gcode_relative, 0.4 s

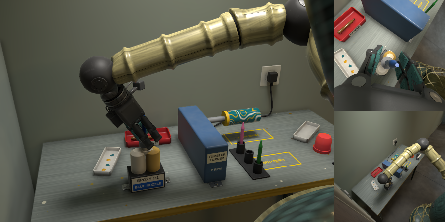R 700 -7 164, 8 -51 -86, -99 -16 0, 45. Camera -46 263 613, 83 -37 -43, -41 -91 -1

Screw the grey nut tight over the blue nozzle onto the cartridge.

G91 G1 X5.6 Y3.0 Z0.4 A0.1 B-0.3 C48.1 S44.9
